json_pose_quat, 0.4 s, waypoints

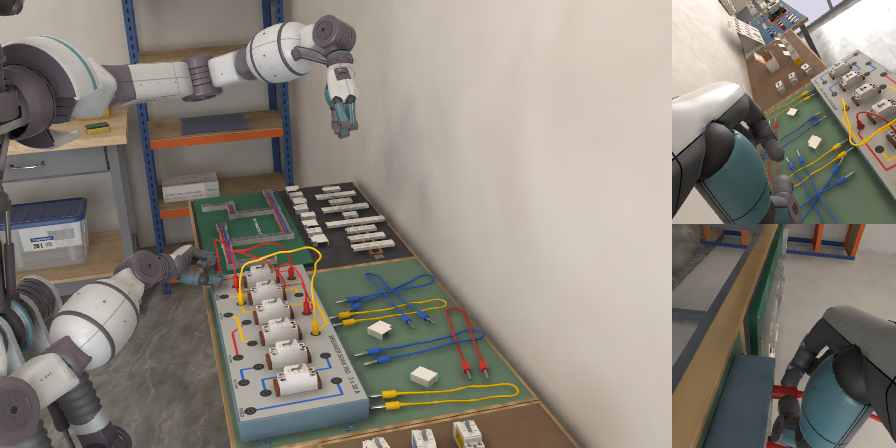R 326 307 61, 77 47 -43, -43 88 19, 0, tips 22 43 132, 27 70 135, 9 56 78. L 598 449 378, 2 -3 -100, -47 88 -4, 8, tips 24 -38 133, 26 -79 135, 9 -54 93. Base. Camera 1005 -1167 843, -24 89 -38, 97 24 -4
{"right": {"position": [0.326, 0.307, 0.061], "rotation": [0.495, -0.141, 0.834, 0.199], "gripper": 0.000, "thumb": [0.022, 0.043, 0.132], "index": [0.027, 0.070, 0.135], "middle": [0.009, 0.056, 0.078]}, "left": {"position": [0.598, 0.449, 0.378], "rotation": [0.004, -0.244, 0.970, -0.019], "gripper": 0.008, "thumb": [0.024, -0.038, 0.133], "index": [0.026, -0.079, 0.135], "middle": [0.009, -0.054, 0.093]}, "base": [0.000, 0.000, 0.000]}

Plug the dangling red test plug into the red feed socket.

{"right": {"position": [0.327, 0.307, 0.053], "rotation": [0.494, -0.142, 0.835, 0.195], "thumb": [0.027, 0.063, 0.122], "index": [0.031, 0.050, 0.123]}, "left": {"position": [0.599, 0.450, 0.377], "rotation": [0.003, -0.244, 0.970, -0.019], "gripper": 0.009, "index": [0.026, -0.078, 0.135]}}
